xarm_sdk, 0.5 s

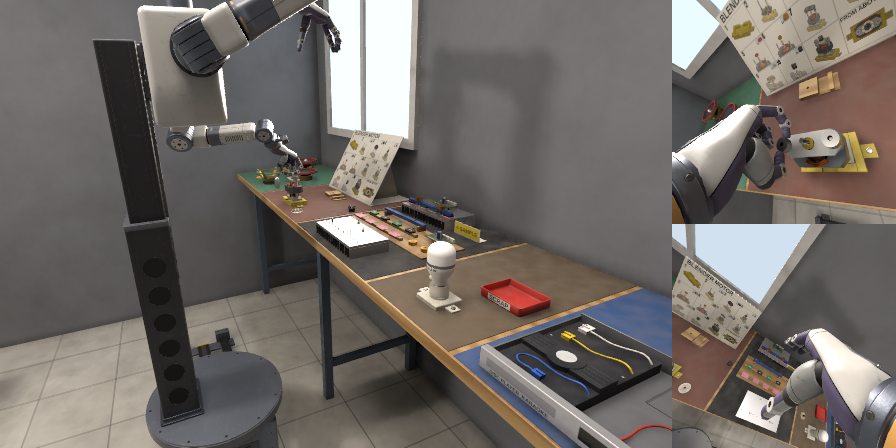R 449 47 1373, 0 0 -100, 100 0 0, 96, tips 15 -12 123, 21 106 124, 4 106 125, -13 107 122, -28 104 102. L 432 375 912, 0 4 -100, -92 -38 -1, 4, tips 6 -33 106, 29 -60 108, 7 -44 69, -10 -41 63, -21 -40 56. Camera -48 -1209 1237, 38 87 -31, 91 -40 -3
right.set_servo_cartesian([448.6, 46.8, 1372.8, 180.0, -0.1, 90.0])
right.set_gripper_position(850)
right.move_thumb(14.9, -12.0, 123.1)
right.move_index(21.1, 105.6, 124.2)
right.move_middle(3.9, 106.3, 125.3)
right.move_ring(-12.6, 106.7, 121.6)
right.move_little(-28.1, 104.3, 102.2)
left.set_servo_cartesian([431.9, 374.8, 912.4, -179.2, 2.0, -67.5])
left.set_gripper_position(32)
left.move_thumb(6.3, -33.4, 106.3)
left.move_index(28.9, -59.8, 107.5)
left.move_middle(6.5, -44.3, 69.2)
left.move_ring(-9.8, -41.0, 62.9)
left.move_little(-21.0, -40.5, 56.4)

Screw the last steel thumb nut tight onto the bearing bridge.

right.set_servo_cartesian([448.9, 47.3, 1372.8, 180.0, -0.1, 89.9])
left.set_servo_cartesian([432.0, 375.6, 911.7, -179.3, 2.0, -67.5])
left.set_gripper_position(113)
left.move_thumb(18.2, -27.7, 106.0)
left.move_index(18.3, -67.1, 107.5)
left.move_middle(6.5, -44.3, 69.3)
left.move_ring(-9.8, -41.0, 63.1)
left.move_little(-20.7, -40.5, 56.4)
